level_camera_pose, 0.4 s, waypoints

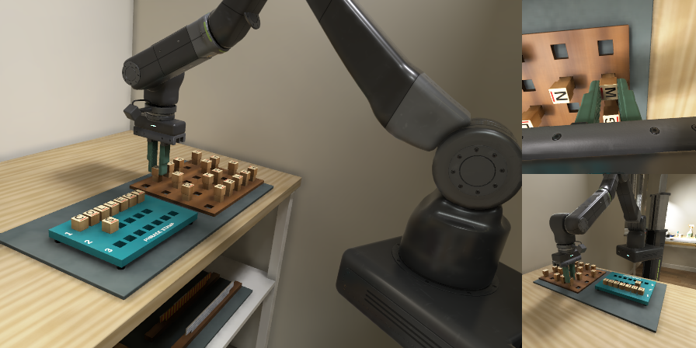R -197 355 935, 0 100 0, -91 0 41, 19. Base. Camera 403, 5 34 94, 99 -13 0
R451589484500600500409500541019 B500500500

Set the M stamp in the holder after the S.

R451576482500600500409500541000
